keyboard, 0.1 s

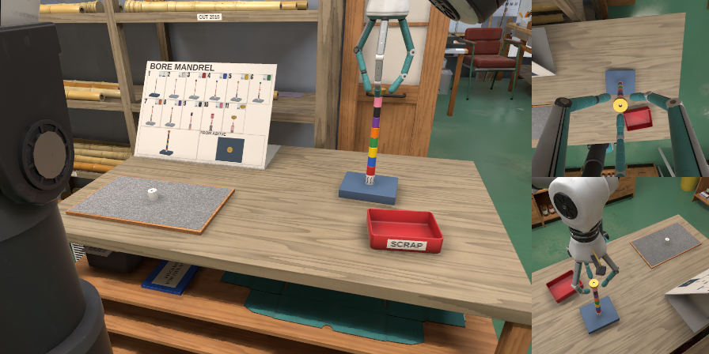R 244 197 839, 0 100 0, 63 0 -78, 43, tips 0 -28 200, 24 14 199, -24 14 199. Camera 1210, -1 43 90, 100 2 0

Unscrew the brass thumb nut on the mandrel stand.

-
